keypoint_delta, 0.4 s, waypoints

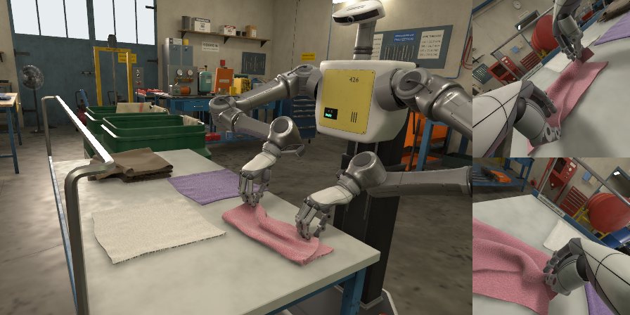R 74 374 879, 0 100 0, -85 0 -52, 0, tips 18 49 132, 27 63 136, 7 63 135, -11 56 132. L 221 414 771, -19 98 -7, 92 21 32, 28, tips 15 -29 134, 25 -73 135, 7 -73 135, -11 -74 131. Base. Camera 1236, 1 26 96, 100 -4 0

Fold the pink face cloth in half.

R500500500t503528484i495479491m499488494r500500500 L510503500503500501493498502t499503501i500500500m500500500r500500500
